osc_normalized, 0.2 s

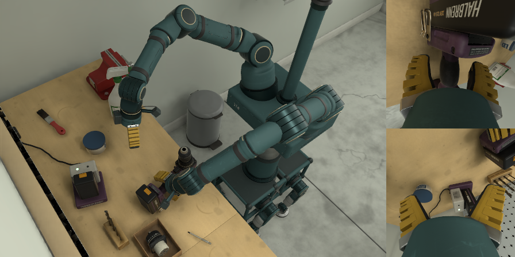R 689 -139 201, 20 6 -98, 30 95 12, 87. L 661 37 59, 12 -54 -84, 19 -81 55, 65. Camera 998 564 1234, -39 -46 -80, -79 61 3

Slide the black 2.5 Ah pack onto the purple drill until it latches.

[0.000, 0.000, 0.000, 0.000, 0.000, 0.000, -0.99, -0.022, 0.121, 0.185, 0.000, 0.000, 0.000, -0.47]
